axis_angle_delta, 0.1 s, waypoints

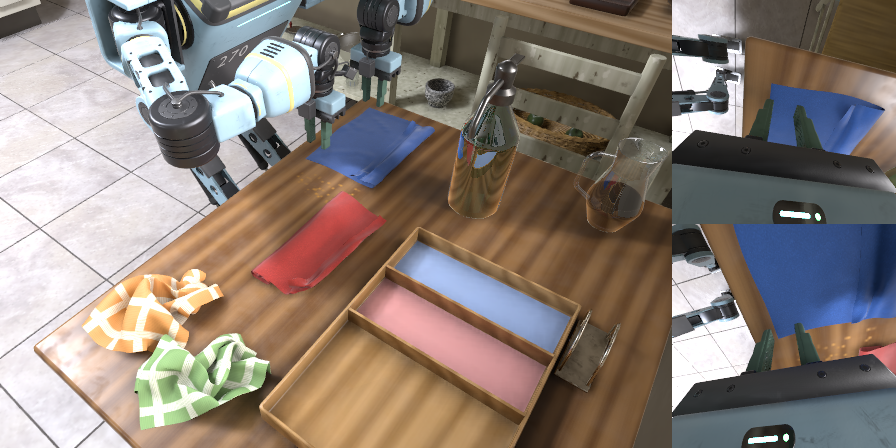R 405 -92 804, -1 -1 -100, 100 0 -1, 30. L 405 120 805, 0 1 -100, 100 0 0, 30. Base. Camera 990 -780 1446, -43 56 -71, 79 61 0

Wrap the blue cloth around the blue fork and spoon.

right position: 0.1 -0.2 -0.4; rotation: -0.16 -0.99 -0.06 0.7
left position: 0.0 0.0 -0.4; rotation: -0.10 -0.99 -0.04 0.7
base: 0.0 0.0 0.0
